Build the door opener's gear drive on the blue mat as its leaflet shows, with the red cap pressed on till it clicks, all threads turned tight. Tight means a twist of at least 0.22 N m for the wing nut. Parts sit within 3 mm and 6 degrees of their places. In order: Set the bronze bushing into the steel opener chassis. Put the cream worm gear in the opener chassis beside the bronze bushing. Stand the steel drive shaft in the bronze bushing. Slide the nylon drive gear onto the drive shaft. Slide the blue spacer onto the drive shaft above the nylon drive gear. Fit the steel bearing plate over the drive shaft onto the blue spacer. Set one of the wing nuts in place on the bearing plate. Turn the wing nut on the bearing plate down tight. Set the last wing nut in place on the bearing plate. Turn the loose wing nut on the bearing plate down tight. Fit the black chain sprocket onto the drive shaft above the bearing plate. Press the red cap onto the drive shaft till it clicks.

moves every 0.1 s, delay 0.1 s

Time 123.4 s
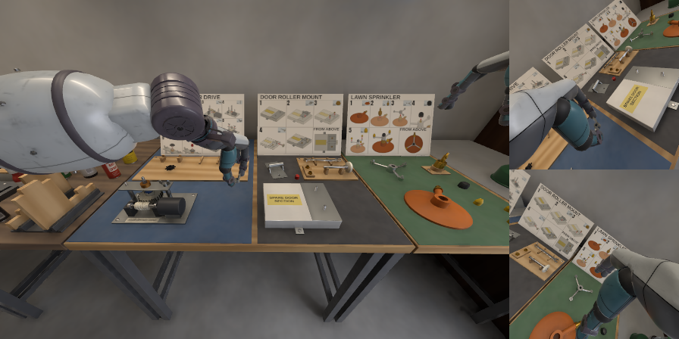C535 R645533365500600500492500600119t521486652i530630654m506630655e667544249 L482574349502600504455504411018t521469653i523418655m509444578e362531287 E495534

L446495503499495501500
L446495504499495500500e472501462
L446495504500496500500e474500461
L446494503500496501500e476502462
Re500499500 L446495503500495501500e479503463
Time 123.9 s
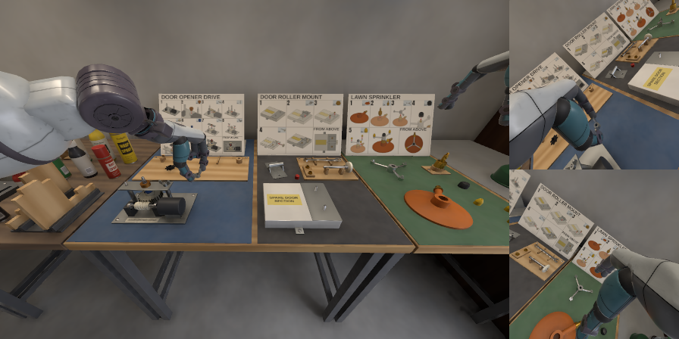C535 R645532365500600500492500600119t521486652i530630654m506630655e667544249 L453571350502600504462504408018t521469653i523418655m509444578e346532266 E495534

L446494504500495500500e482502464
L446494504500496500500e484502465
L446495503499496501500t502488497e486504468
L446494504500495501500e488501469
L446495504500495500500
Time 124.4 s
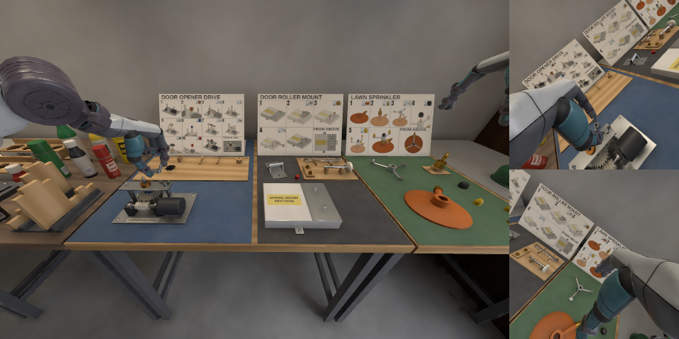C535 R645532365500600500492500600119t521486652i530630654m506630655e667544249 L424568352501600504470504405018t522469653i523418655m509444578e336534247 E495534

L446495504500495500500
L450501503500496501500
L458512502500497501500
L471521502500498500500
L487525501
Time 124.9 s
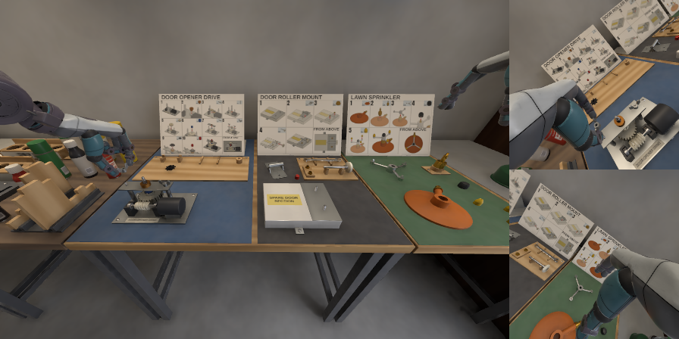C535 R645532365500600500492500600119t521486652i530630654m506630655e667544249 L398570354501600504476504403018t522469653i523418655m509444578e331537232 E495534

L497519500
L501509500
L501502500
hold
hold
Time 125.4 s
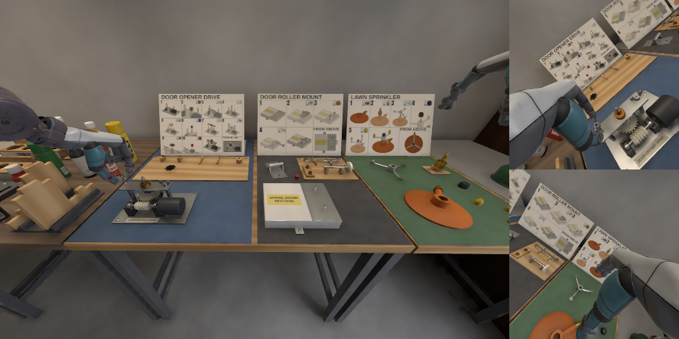C535 R645533365500600500492500600119t521486652i530630654m506630655e667544249 L397576354501600504477504403018t522469653i523418655m509444578e331539230 E495534

L500501500
L500502499
L499503498
L499504498501500500500
L500504498
L500504499
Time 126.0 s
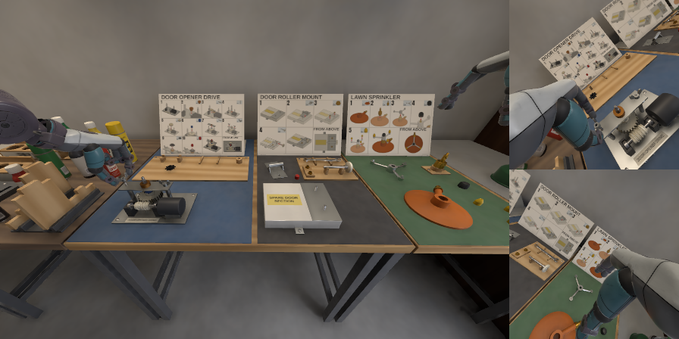C535 R645533365500600500492500600119t521486652i530630654m506630655e667544249 L396578353501600505477505403018t522469653i523418655m509444578e330539229 E495534

L500504500
L500504500
L500504500
L500504500
L500504500
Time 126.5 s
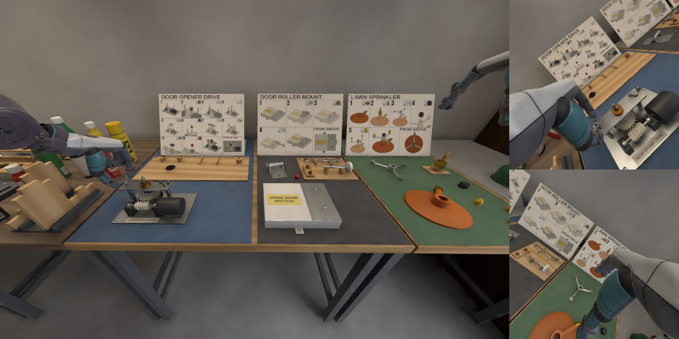C535 R645533365500600500492500600119t521486652i530630654m506630655e667544249 L396580353501600505477505403018t522469653i523418655m509444578e330540228 E495534

L500504500e499496498
L500504500e499497497
hold
hold
L500500500
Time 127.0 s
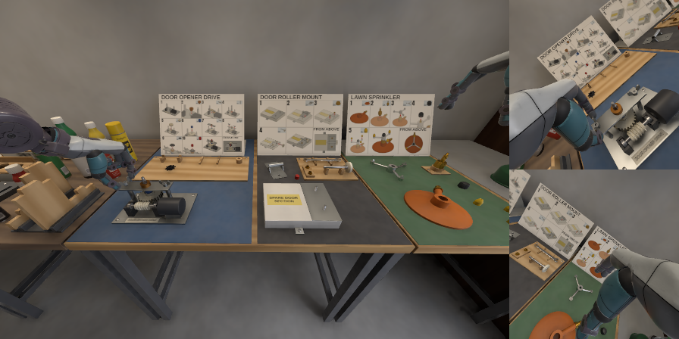C535 R645533365500600500492500600119t521486652i530630654m506630655e667544249 L396581353501600505477505403017t522469653i523418655m509444578e330539228 E495534

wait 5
L500501500t501493499i501508498
Lt500499500i500501500
Lt500501500i500499500
hold
L500500500t500501500i500499500
L499499500t500501500
L494500498t500504500i499496500
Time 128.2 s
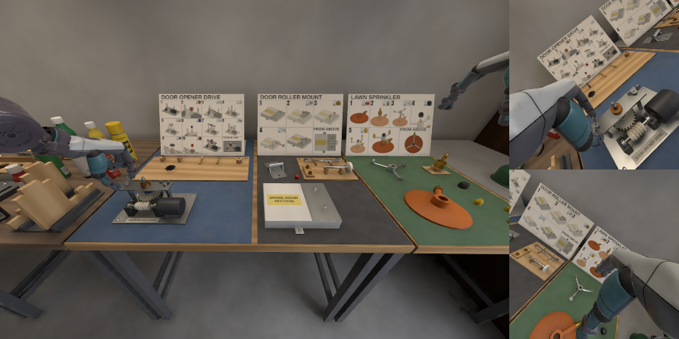C535 R645533365500600500492500600119t521486652i530630654m506630655e667544249 L396581353501600505477505403021t522471653i523415655m509444578e330539228 E495534

L488502496t500507500i499491499m500501506
L486502490t500505500i499491499m500501507
L488501486t500502500i500496500m500500507
L496501490m499500507
L504501497m499500507
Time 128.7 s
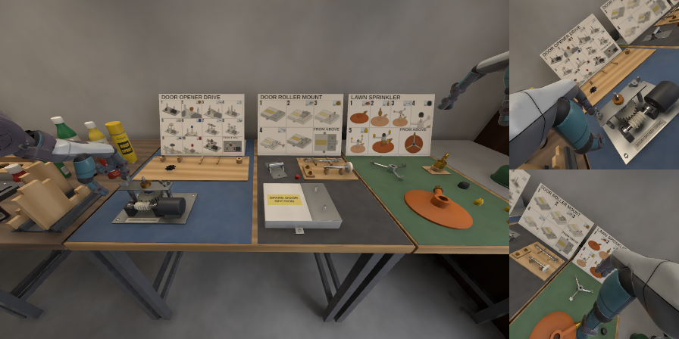C535 R645533365500600500492500600119t521486652i530630654m506630655e667544249 L391582349501600505477505403030t522476653i522406654m509445586e329540222 E495534

L512501502i500501500
L516500503
L516500499m500500501
L515500492i500501500m500500501
L511500486
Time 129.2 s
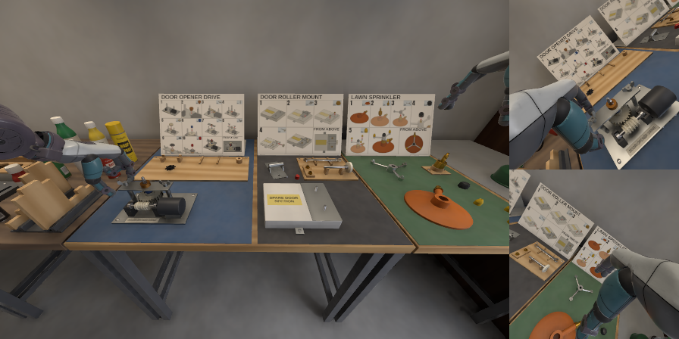C535 R645533365500600500492500600119t521486652i530630654m506630655e667544249 L397582348501600505477505403030t522476653i522407655m508445592e330540224 E495534

L505500483i500502500
L497500483i500503500
L491500485
L487500490i500505499
L483500496
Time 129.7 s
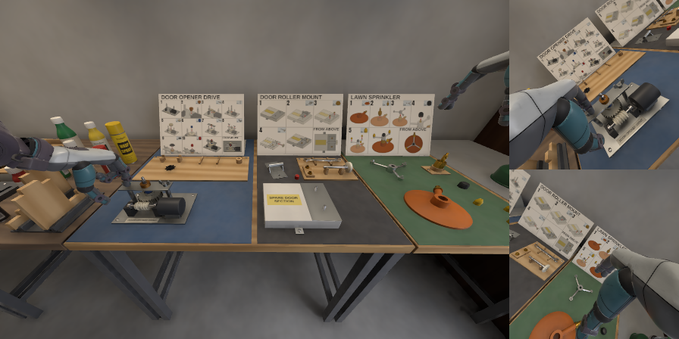C535 R645533365500600500492500600119t521486652i530630654m506630655e667544249 L397582341501600505477505403031t522476653i522405655m508445592e328540218 E495534

L482500503i500505499
L484501508
L488501514500499500500i499501500
L494501517i499498501
L501501518
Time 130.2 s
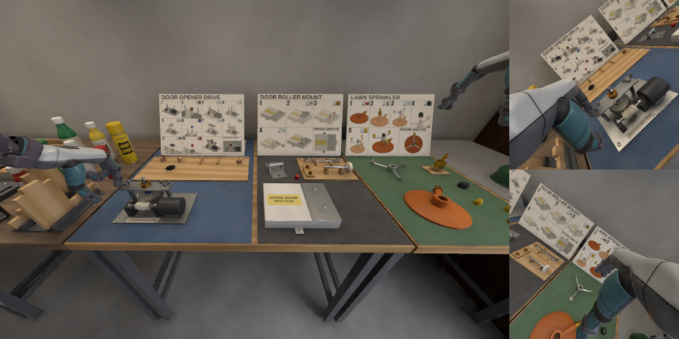C535 R645533365500600500492500600119t521486652i530630654m506630655e667544250 L390582344501600505477505403027t522476653i523414654m508446592e328540216 E495534

L508501516i499495501
L514501512i499494501e502497517
L517500506i499494500e502496513
L518499498
L516500492i499497500
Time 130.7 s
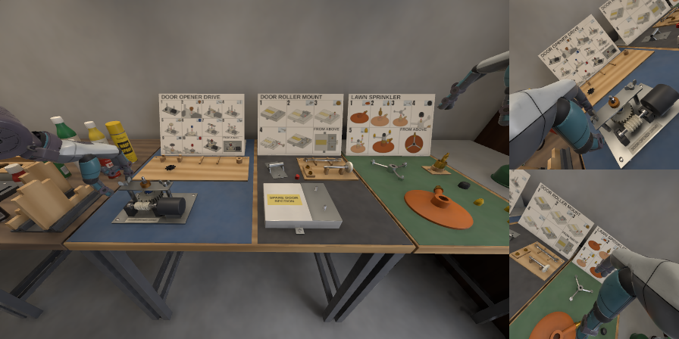C535 R645533365500600500492500600119t521486652i530630654m506630655e667544249 L396582349501600505477505403030t522476653i521407655m508445593e329539223 E495534

L511500487i499500500
L504500484
L497500483i500504499
L492500485i500505499
L487500490i500506499
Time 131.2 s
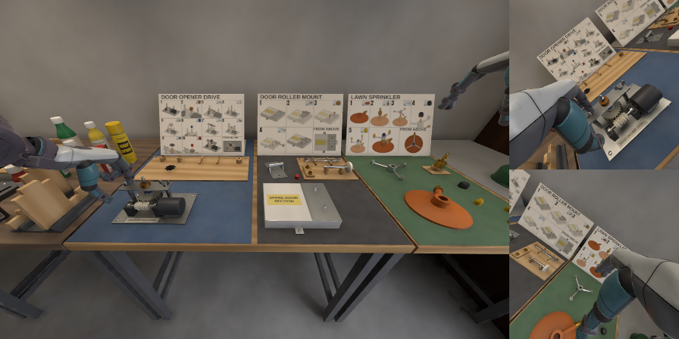C535 R645533365500600500492500600119t521486652i530630654m506630655e667544249 L398582342501600505477505403032t522476653i521403655m508445593e329540219 E495534

L483500496i500507500
L481500503i500506500
L483500508i500505500
L488501514
L495501518i499499500
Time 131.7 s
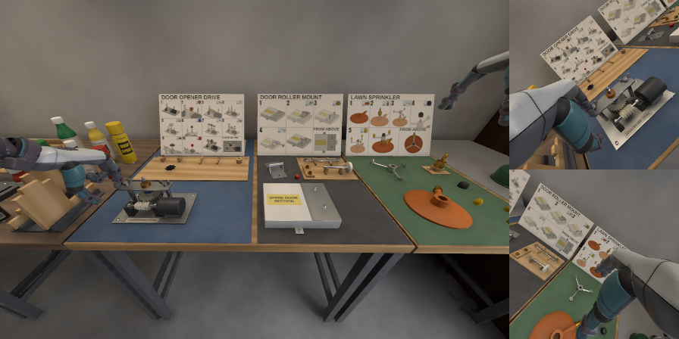C535 R645532365500600500492500600119t521486652i530630654m506630655e667544250 L391582342501600505477505403027t522476653i523413654m508445592e328540215 E495534

L502501518i498496500
L508501516i498494500
L513501512i498493500
L517500506i498494500
L518500499i498496500
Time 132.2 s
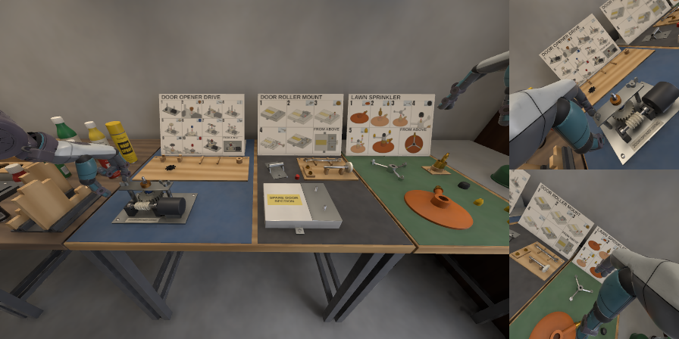C535 R645532365500600500492500600119t521486652i530630654m506630655e667544249 L394583349501600505477505403029t522476653i522409654m508445593e329540222 E495534

L516499492
L511499487i499500500
L505499484
L497500484i500503500
L492500485i500505500
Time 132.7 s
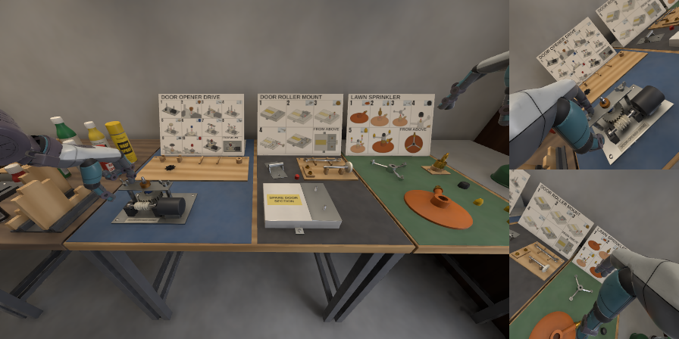C535 R645533365500600500492500600119t521486652i530630654m506630655e667544249 L399582343501600505477505403032t522476653i521403655m508445593e329540221 E495534

L487500490i500506500
L483500495i500507500
L481501503i500507500
L483501509
L488501514i499502499
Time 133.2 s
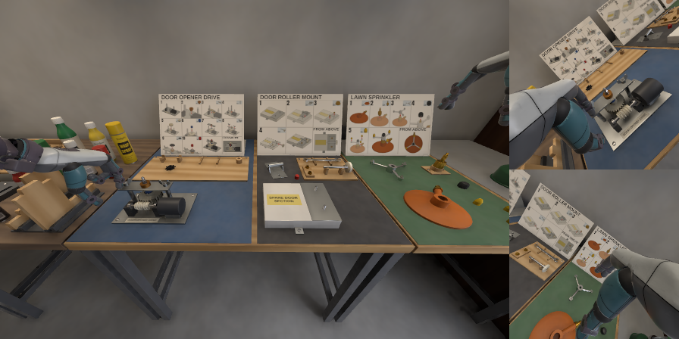C535 R645533365500600500492500600119t521486652i530630654m506630655e667544250 L392582341501600505477505403028t522476653i522411655m508445592e328541214 E495534

L494500517e501497514
L502500518i498496500e502496517
L508500517i498494500
L513501512i498492501
L517501506i498493500
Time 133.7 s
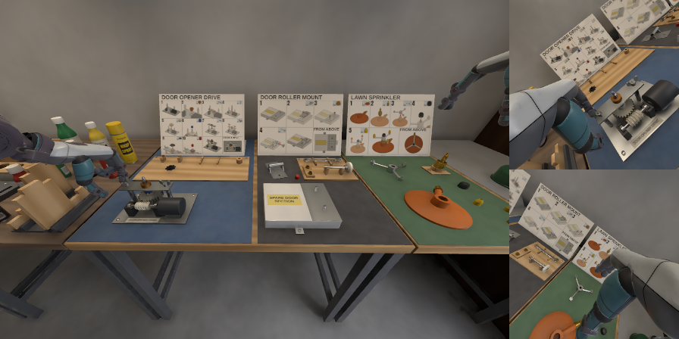C535 R645533365500600500492500600119t521486652i530630654m506630655e667544250 L392583348501600505477505403027t522476653i522412654m508445593e329540221 E495534

L518500498i498495500
L516499492i498497500
L511499487
L505499484i499502500
L497500483i499504500
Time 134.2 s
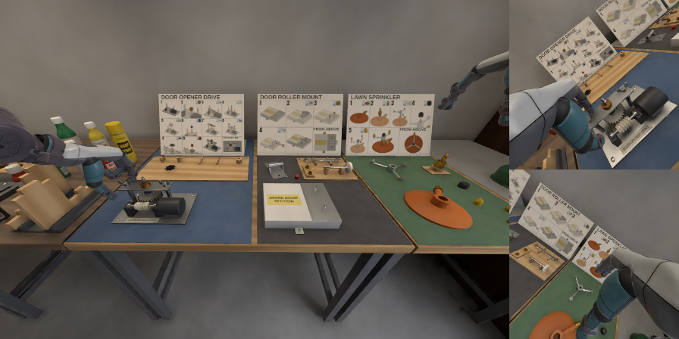C535 R645533365500600500492500600119t521486652i530630654m506630655e667544249 L399583344501600505477505403032t522476653i521402655m508445593e329540221 E495534

L491500485i500506500
L486500490i500507499
L483500496i500509499
L482501503
L484501509i499505499
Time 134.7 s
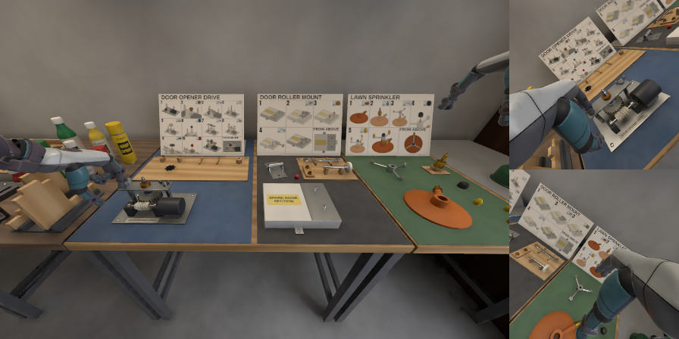C535 R645533365500600500492500600119t521486652i530630654m506630655e667544249 L394582340501600505477505403029t522476653i522409654m508445592e328540215 E495534

L488501514
L494500517i499499500
L502500518i498496501
L508501516i498494501
L513501510i498493501
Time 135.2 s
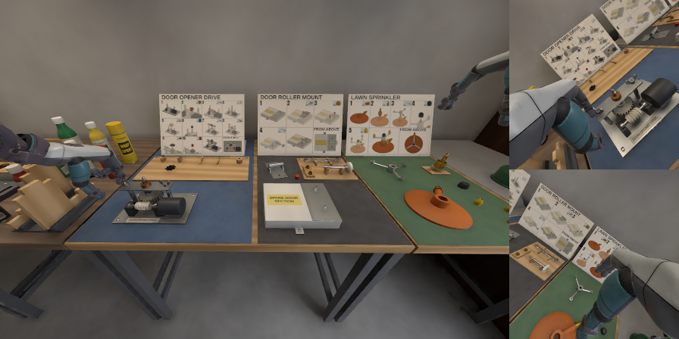C535 R645533365500600500492500600119t521486652i530630654m506630655e667544250 L391582347501600505477505403026t522476653i522413654m508445592e329540219 E495534

L515500504i498494500
L511500501i498495500
L505500500
hold
Li499501500
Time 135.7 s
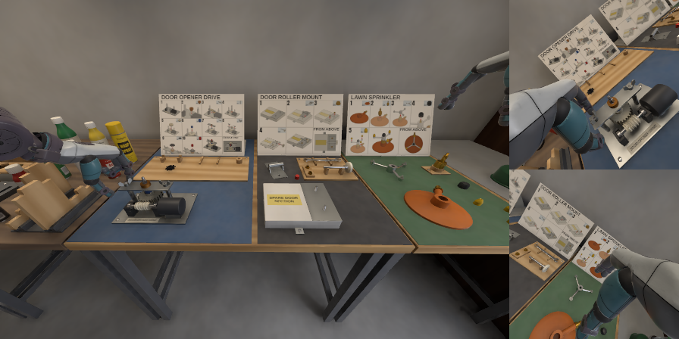C535 R645533365500600500492500600119t521486652i530630654m506630655e667544249 L395583349501600505477505403031t522476653i521405655m508445593e329541223 E495534

L502500500
L504499499i499502500
L505499498500501500500i499503500e500496501
L506499496
L507499494
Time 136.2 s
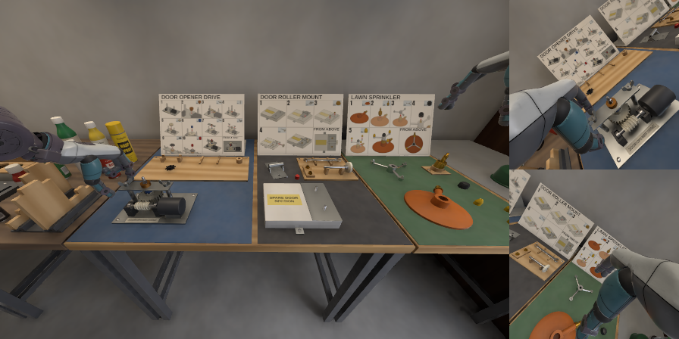C535 R645533365500600500492500600119t521486652i530630654m506630655e667544249 L396582348501600505477505403031t522476653i521405655m508445592e329540223 E495534

L507500492i500504499
L505500491i500506499
L504500491i500508499
L504499491i501511499
L503499492i501514499
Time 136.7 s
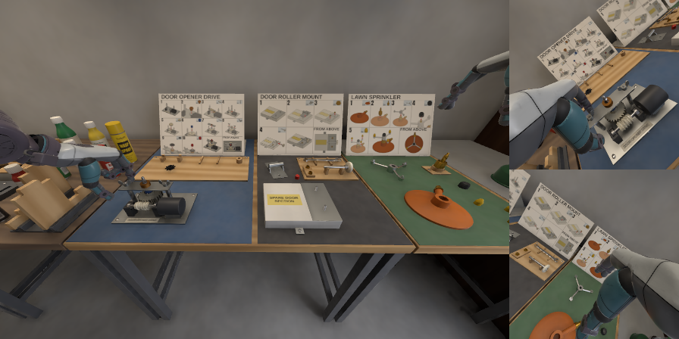C535 R645533365500600500492500600119t521486652i530630654m506630655e667544249 L398582345501600505478505403034t522476653i520399655m508445592e329539221 E495534

L503500493i502516498
L503500493i502519498
L502499493i502521498
Li503524497
L502499494i503526497
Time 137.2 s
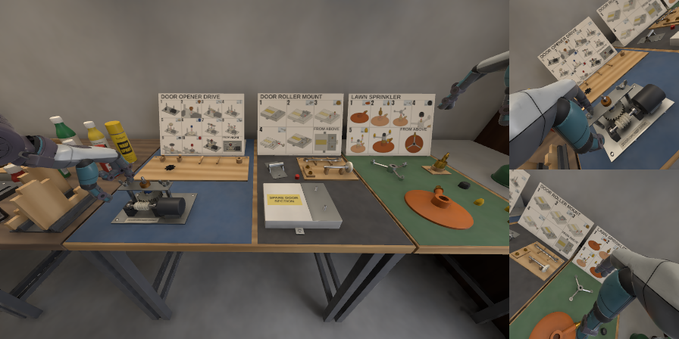C536 R645533365500600500492500600119t521486652i530630654m506630655e667544249 L398582343501600505478505403035t522476653i520397655m508445593e329540219 E495534

Li503528496
Li504529496
Li504531495
Li504533495
Li505534494
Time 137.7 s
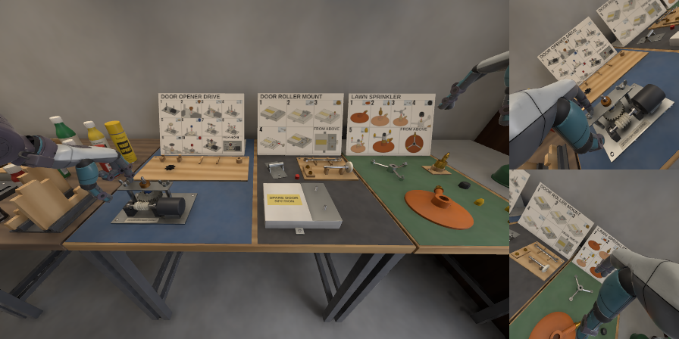C536 R645533365500600500492500600119t521486652i530630654m506630655e667544249 L398582343501600505478505403034t522476653i520399655m508445593e329539219 E495534

Li505535494
Li505536493
Li505536492
Li506537492
Li506538491
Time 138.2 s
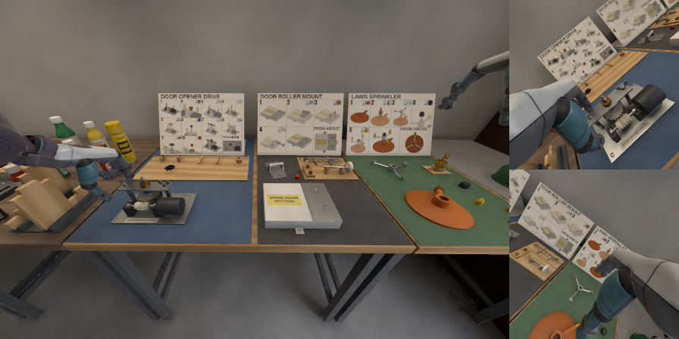C536 R645533365500600500492500600119t521486652i530630654m506630655e667544249 L398582343501600505477506403033t522476653i521402655m508445592e329539219 E495534

Li506539491
Li506539490
Li506540490
hold
Li506540489
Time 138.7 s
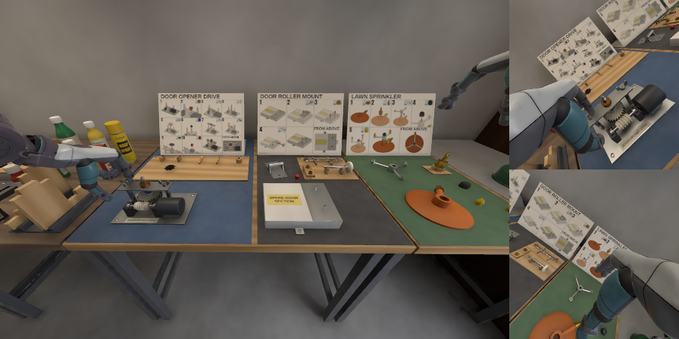C536 R645533365500600500492500600119t521486652i530630654m506630655e667544249 L398582344501600506477506403031t522476653i521403655m508445592e329539219 E495534

L500499491
L500499490
hold
hold
hold
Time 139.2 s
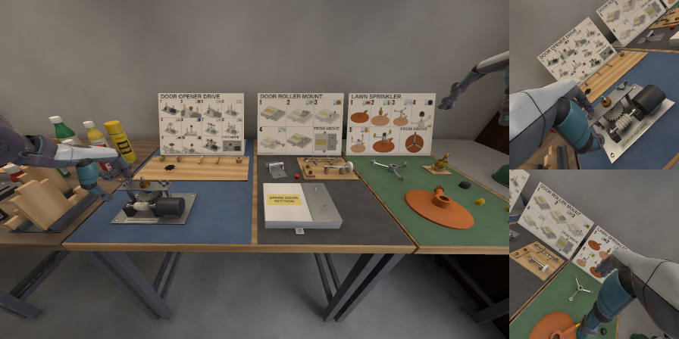C536 R645533365500600500492500600119t521486652i530630654m506630655e667544249 L398582343501600506477506403031t522476653i521404655m508445592e329539219 E495534

L501499495
L502499500
L504499503i506538489
L506497505
L507495506i505530490
L507492506i504524492
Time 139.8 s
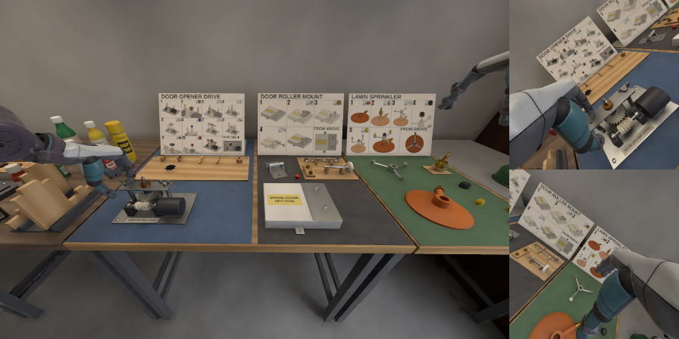C536 R645533365500600500492500600119t521486652i530630654m506630655e667544249 L399582347501600505477505403024t522476653i523417653m508445592e330540223 E495534

L504486503i503517494
L500481500i501508497
L499476499i499500500
L500474500i496478507
L500482501i496474507
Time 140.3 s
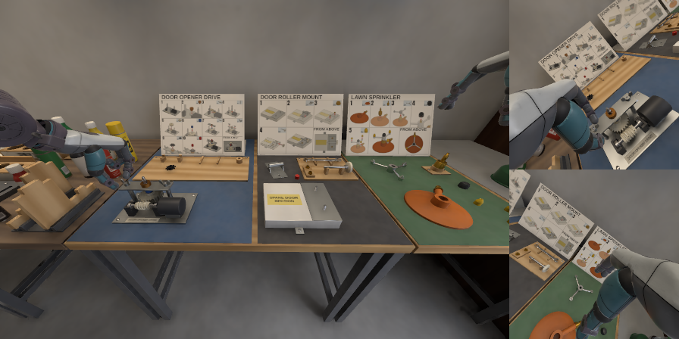C535 R645532365500600500492500600119t521486652i530630654m506630655e667544250 L401575350501600505477505403015t522476653i526436648m508445593e330538228 E495534

Li497480504
Li499490501
hold
hold
Lt500504501i499494501
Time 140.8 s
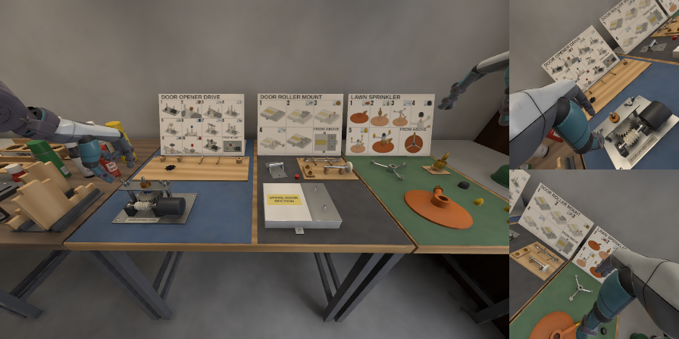C535 R645532365500600500492500600119t521486652i530630654m506630655e667544249 L401570350501600505477505403029t522476653i522408655m508445593e330538229 E495534

Lt499515503i499485502
Lt499528501i499471500
Lt500530498i500471497
Lt501522496i501480496
Lt501511497
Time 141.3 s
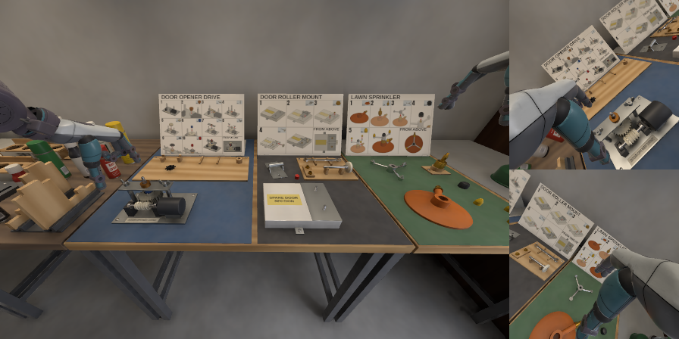C535 R645532365500600500492500600119t521486652i530630654m506630655e667544249 L401570350501600505477505403076t521507654i521376654m508445593e330538229 E495534

hold
hold
L502505514499496500500t500493502i500502501e502496512
L503511529499492500500t500489502i500505502
L504516540499490500500t500487501i500508502
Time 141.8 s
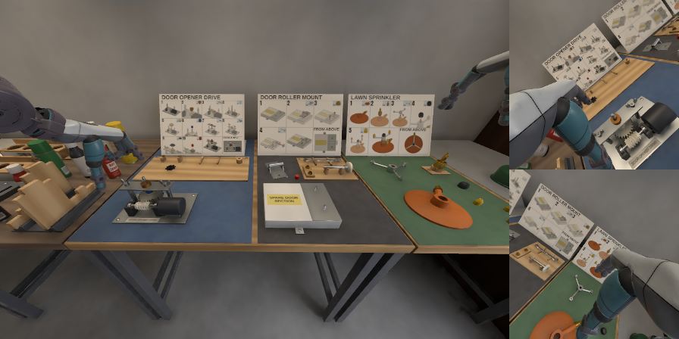C535 R645532365500600500492500600119t521486652i530630654m506630655e667544250 L402572356501600504482504402078t522508653i522373654m508445593e332537235 E495534

L504520545499489500500t500488500i500509501
L504520547499488500500t499490500i499510500e516501544
L504520547499487500500t499490500i499510500e518500544
L504521547500487500500t501488499i500510500e519503542
L504520547500488501500t501490493i500510500e520504540
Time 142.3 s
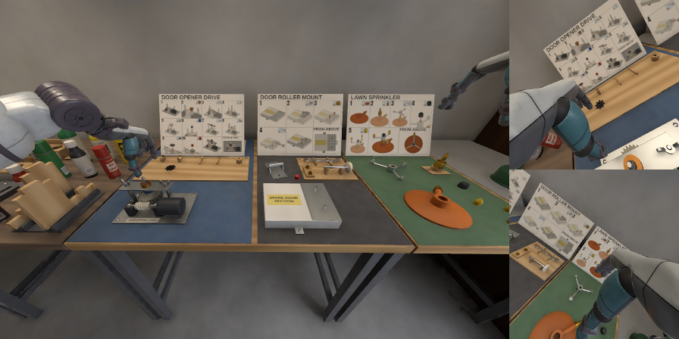C535 R645532365500600500492500600119t521486652i530630654m506630655e667544250 L403583380501600501504501400053t521490653i521390655m508445593e340538257 E495534

L504519547500488501500t502489485i500510494e523504541
L504519546500488501500t502490483i501510488e525504540
L503523541500489500500t501495490i502509484e524506536
L502525534500491500500t501496494i502504494
L501526520501494501500t501495496i499498508m500500499
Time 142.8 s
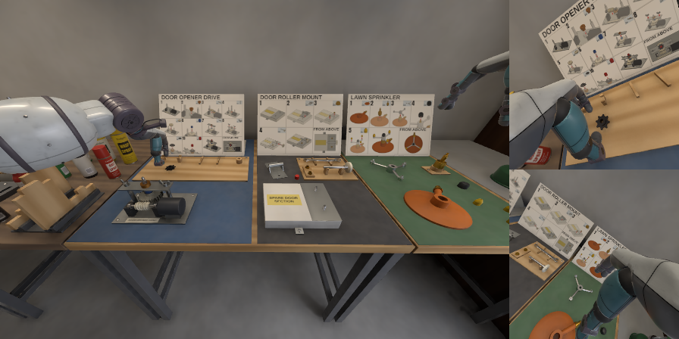C535 R645533365500600500492500600119t521486652i530630654m506630655e667544249 L405593400501600499522498403031t524477636i523406640m508445593e351539274 E495534

L501522508t500499498i500501497m500500501
L500514501t499502502i500501497m501500500
Lt500500502i501504495m500500498
Lt500495500i500505499m500501496
Li501507499m500500496
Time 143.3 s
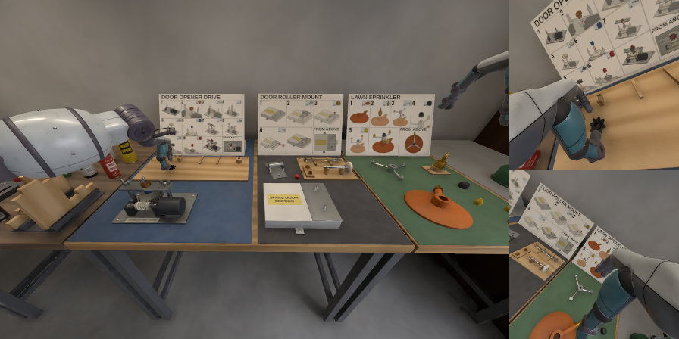C535 R645532365500600500492500600119t521486652i530630654m506630655e667544250 L405600404501600500526500403028t524475635i524407641m508445591e354543278 E495534

Lt500496499m500500496
L499501500i500502499m500500496
L498506500m500500496
L497513500t500506499i500495495m500500506
L498516500
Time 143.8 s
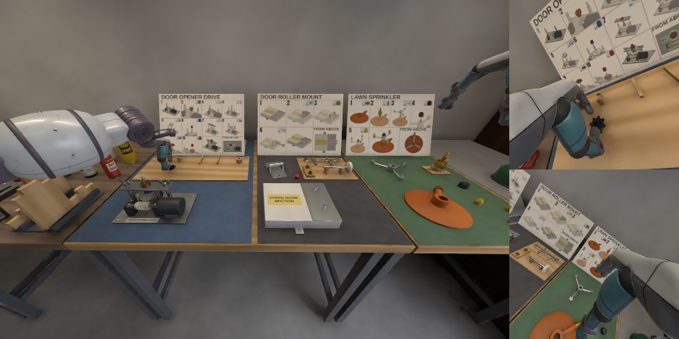C535 R645532365500600500492500600119t521486652i530630654m506630655e667544250 L405602404500600500526500403020t524470634i524413639m508446585e354544278 E495534

L499513500
L500507500
Lm500500501
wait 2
Li500501500
Lt500496500i500504500
Li500505500
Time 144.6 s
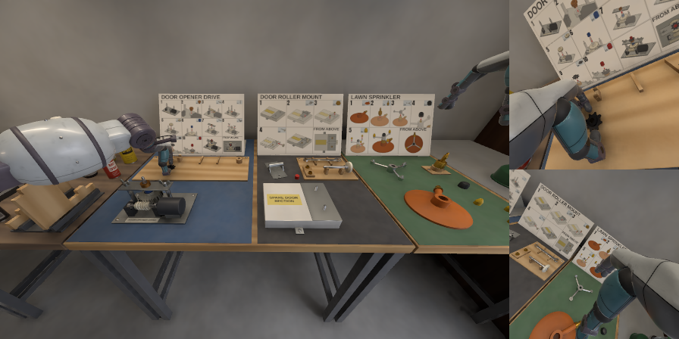C535 R645532365500600500492500600119t521486652i530630654m506630655e667544250 L404606404500600500526500403028t524476633i525408635m508446593e354546278 E495534

Lt500496500i500505500
Lt500497500i500505500
Lt500501500i500501500
Lt501500500i500501500m500500499
Lt500498499i500502499m500500497
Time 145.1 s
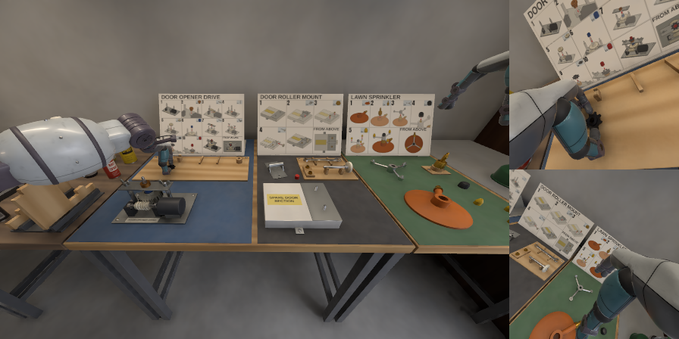C535 R645532365500600500492500600119t521486652i530630654m506630655e667544250 L404606404500600500526500403022t524472633i525414635m508446593e354546278 E495534

Lm500501496
Lt500497499i500504499m500500496
Lm500500496
Lm500500496
Lt500498500m500500497
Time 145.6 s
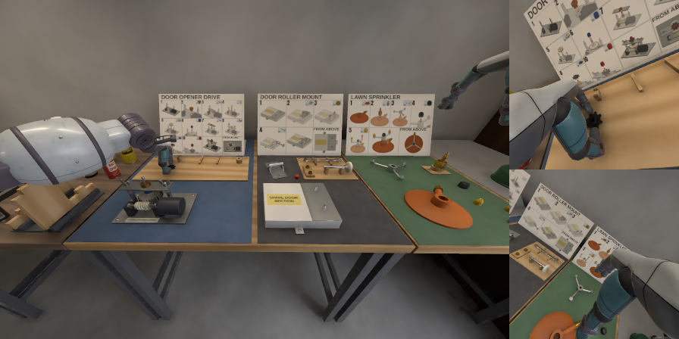C535 R645532365500600500492500600119t521486652i530630654m506630655e667544250 L404606404500600500526500403020t524470632i525415635m508446587e354546278 E495534

L500500500t500498500
L500493500e500493500
L500483500t500497499i500504499
L500470499500501500500
L501463495500502500500t500496499i501505499m500499498
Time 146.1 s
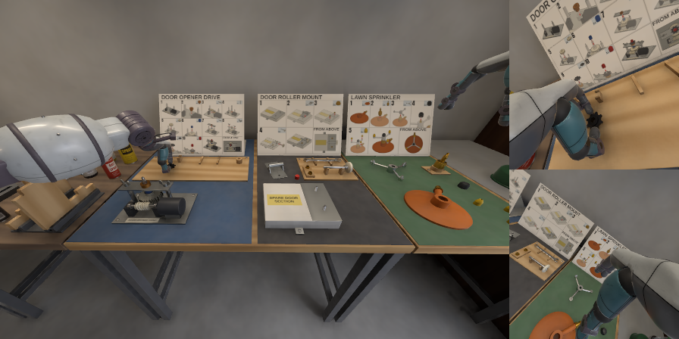C535 R645533365500600500492500600119t521486652i530630654m506630655e667544249 L404603404500600500526500403019t524470633i525415635m508446585e354544278 E495534

L502464483500507500500
L504470469500513500500e481488474
L505477459500518500500e478491468
L506481454499520500500e478495465
L506484453499520499500e478497462
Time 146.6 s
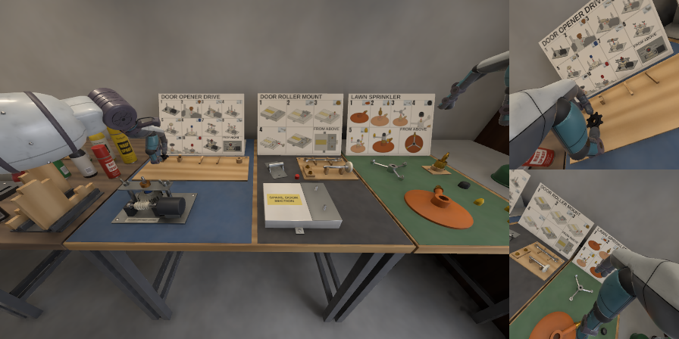C535 R645532365500600500492500600119t521486652i530630654m506630655e667544249 L406586392500600501509501400019t524469633i526416635m508445583e347538268 E495534

L506485454499520499500t500497499i500504499m500501501e480498463
L506486454499520499500e483498465
L506485454499520499500
L506486455499519499500
L506489459499518499500
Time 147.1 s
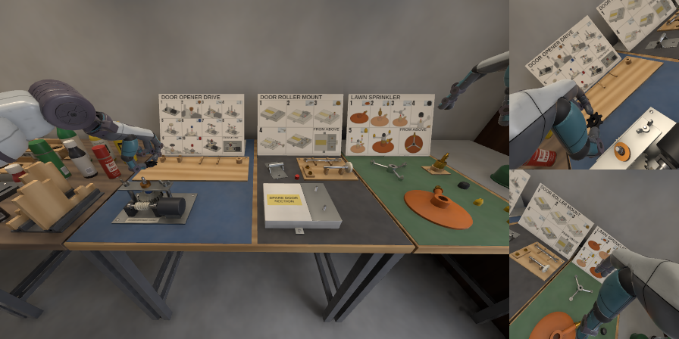C535 R645533365500600500492500600119t521486652i530630654m506630655e667544249 L409578367500600501472501404018t524469633i525416636m509446584e337537249 E495534

L504497471498513499500
L502506483498508499500
L501508492
L501504497
hold
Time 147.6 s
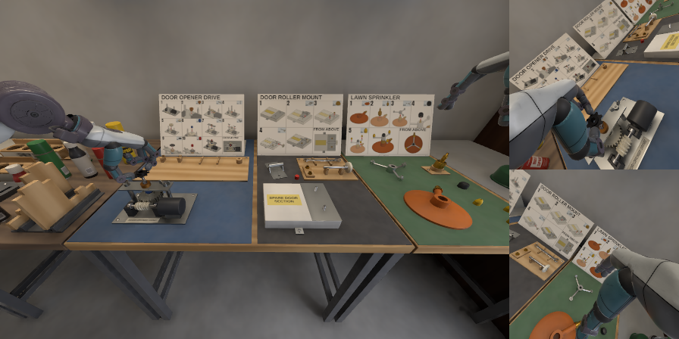C535 R645533365500600500492500600119t521486652i530630654m506630655e667544249 L411577354500600500453500411018t524469633i525416636m509446584e333539239 E495534

hold
L500501500500499499500
L500503499501497498500
L500504499502496497500
L499505499502497498500
